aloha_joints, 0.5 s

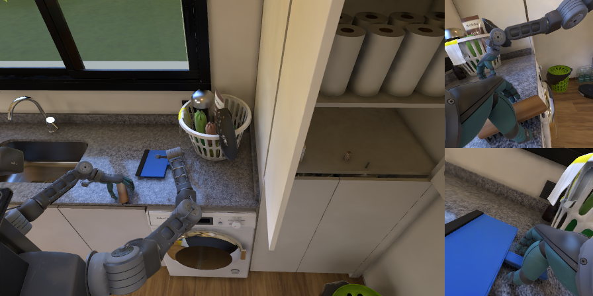R joints 51 35 -40 56 46 -50 29, 744 -375 16, 10 22 -97, 96 -27 3, 51, tips 15 14 124, 21 80 126, 4 80 125, -12 80 121. L joints 66 -2 -70 35 110 -66 -54, 579 -118 25, -32 -23 -92, -18 97 -18, 71, tips 15 -4 124, 21 -90 125, 4 -90 125, -12 -91 122. Torso joints 417. Base. Camera -292 -460 1112, 70 -14 -70, -20 -98 -1
[1.148, -0.038, -1.223, 0.614, 1.926, -1.144, -0.943, 0.74, 0.015, -0.004, 0.124, 0.021, -0.090, 0.125, 0.004, -0.090, 0.125, -0.012, -0.091, 0.122, 0.886, 0.617, -0.700, 0.982, 0.811, -0.870, 0.499, 0.53, 0.015, 0.014, 0.124, 0.021, 0.080, 0.126, 0.004, 0.080, 0.125, -0.012, 0.080, 0.121, 0.417, 0.000, 0.000, 0.000]

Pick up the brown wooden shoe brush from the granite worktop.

[1.152, -0.040, -1.236, 0.602, 1.944, -1.142, -0.953, 0.74, 0.015, -0.004, 0.124, 0.021, -0.090, 0.125, 0.004, -0.090, 0.125, -0.013, -0.091, 0.122, 0.886, 0.619, -0.701, 0.986, 0.810, -0.871, 0.501, 0.52, 0.015, 0.014, 0.124, 0.021, 0.080, 0.125, 0.004, 0.079, 0.125, -0.012, 0.081, 0.122, 0.417, 0.000, 0.000, 0.000]
